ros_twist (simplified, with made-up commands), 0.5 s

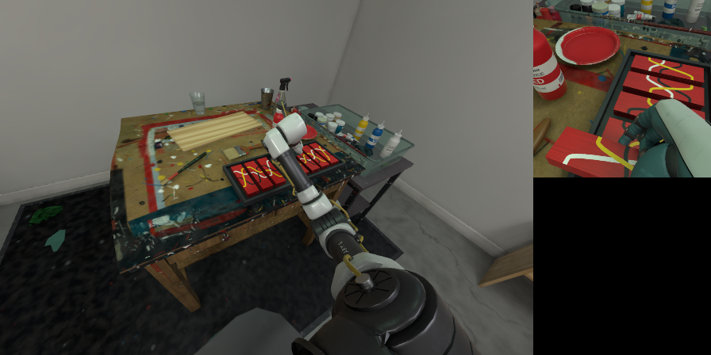R 542 -525 83, 55 9 -83, -14 -97 -19, 25, tips 15 18 124, 14 73 125, 7 45 63, -10 43 56, -22 41 51. Base. Head -39 37. Camera 125 -61 510, 52 -50 -69, -62 -78 9

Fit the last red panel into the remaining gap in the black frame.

twist: {linear: {x: -0.058, y: 0.020, z: -0.028}, angular: {x: -0.31, y: 0.04, z: 0.01}}
gripper: {position: 0.010}
thumb: {thumb_x: 0.000, thumb_y: 0.000, thumb_z: 0.000}
index: {index_x: 0.000, index_y: 0.000, index_z: 0.000}
middle: {middle_x: 0.000, middle_y: 0.000, middle_z: 0.000}
ring: {ring_x: 0.000, ring_y: 0.000, ring_z: 0.000}
little: {little_x: 0.000, little_y: 0.000, little_z: 0.000}
cmd_vel: {linear: {x: 0.000, y: 0.000}, angular: {z: 0.000}}
head: {pan: 0.00, tilt: 0.00}
